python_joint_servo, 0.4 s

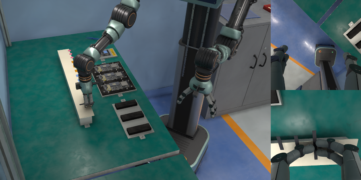R joints 38 5 35 5 -73 -55, 587 -294 41, 0 0 -100, 64 77 0, 3, tips 0 -12 129, 12 8 130, -12 8 130. L joints 21 -4 93 -4 -114 90, 514 216 203, 0 0 -100, 0 -100 0, 126, tips 0 75 145, 12 -74 147, -12 -74 147. Torso joints 904. Base. Camera 1459 432 1004, -70 -37 -61, -49 87 4
right.servo_j([0.665, 0.095, 0.615, 0.081, -1.279, -0.953])
right.gripper.move(0.003)
right.move_thumb(0.000, -0.012, 0.129)
right.move_index(0.012, 0.008, 0.130)
right.move_middle(-0.012, 0.008, 0.130)
left.servo_j([0.358, -0.065, 1.628, -0.067, -1.985, 1.567])
left.gripper.move(0.126)
left.move_thumb(0.000, 0.075, 0.145)
left.move_index(0.012, -0.074, 0.147)
left.move_middle(-0.012, -0.074, 0.147)
torso.move(0.904)
base.move(0.000, 0.000, 0.000)

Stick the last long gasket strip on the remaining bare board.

right.servo_j([0.562, 0.102, 0.827, 0.082, -1.385, -0.888])
right.gripper.move(0.000)
right.move_thumb(0.000, -0.010, 0.128)
right.move_index(0.012, 0.007, 0.130)
right.move_middle(-0.012, 0.006, 0.130)
left.servo_j([0.356, -0.066, 1.632, -0.068, -1.986, 1.566])
